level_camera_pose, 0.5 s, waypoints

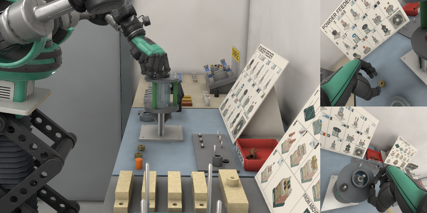R -17 278 1360, -2 100 0, 86 1 -51, 4, tips 18 32 107, 18 59 108, 6 45 63, -10 43 56, -22 42 51. L 36 416 1586, 1 100 1, -100 1 2, 30, tips 15 -23 125, 23 -68 126, 6 -68 125, -10 -40 66, -21 -39 60. Base. Camera 475, 0 26 97, 100 -1 0
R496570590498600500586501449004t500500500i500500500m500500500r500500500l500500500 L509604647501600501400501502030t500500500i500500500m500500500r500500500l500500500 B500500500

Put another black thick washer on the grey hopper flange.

R496571590499600500586501449000t500504498i501496498l501499501 L509604647501600501400501502028t500498500i500501500m500501500r500500501l500501500
